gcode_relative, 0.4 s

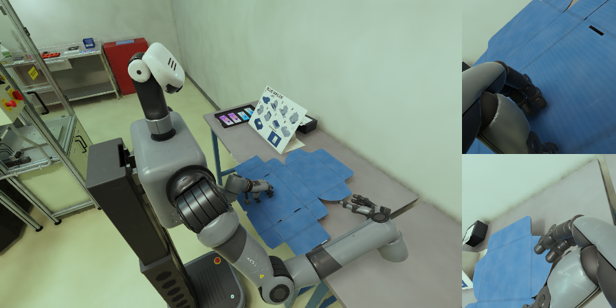R 619 -258 1058, -9 96 -27, 94 0 -33, 72, tips 17 2 124, 28 91 125, 6 91 125, -17 91 121. L 417 13 897, 23 -1 -97, -97 0 -23, 45, tips 16 -15 123, 26 -76 125, 6 -77 124, -15 -78 121. Base. Camera 23 -527 1737, 30 70 -64, 90 -43 -5

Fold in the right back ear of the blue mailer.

T1 G91 G1 X17.2 Y16.9 Z2.1 A6.4 B2.0 C-2.3 S71.8
T2 G91 G1 X-0.9 Y-0.1 Z-3.1 A0.2 B-12.7 C-0.1 S45.5
T2 M100 (thumb) 0.9 -0.6 1.1
T2 M100 (index) 0.1 -1.0 0.9
